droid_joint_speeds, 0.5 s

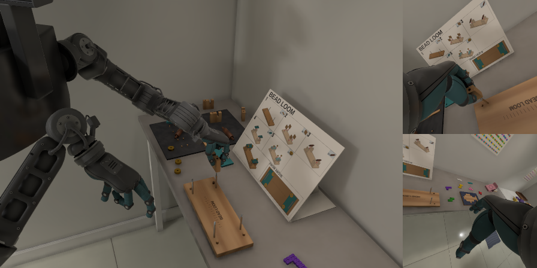R joints 45 42 -39 138 40 -110 60, 433 -155 298, 0 0 -100, 100 0 0, 96, tips 15 -12 123, 24 105 124, 6 106 125, -10 40 66. L joints 28 35 -37 113 7 -107 78, 528 252 142, 1 1 -100, -71 -70 -1, 12, tips 16 -30 125, 24 -56 126, 6 -58 125, -10 -43 56. Torso joints 409. Base. Camera 772 -625 866, -27 78 -56, 94 33 0

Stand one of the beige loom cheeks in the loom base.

[0.00, 0.00, 0.00, 0.00, 0.00, 0.00, 0.00, 0.00, 0.000, 0.000, 0.000, 0.000, 0.000, 0.000, 0.000, 0.000, 0.000, 0.000, 0.000, 0.000, -0.04, 0.02, -0.02, -0.02, -0.01, 0.09, -0.02, 1.00, -0.002, -0.001, -0.001, 0.000, 0.000, 0.000, 0.000, 0.000, 0.000, 0.000, 0.000, 0.000, 0.000, 0.000, 0.000, 0.000]
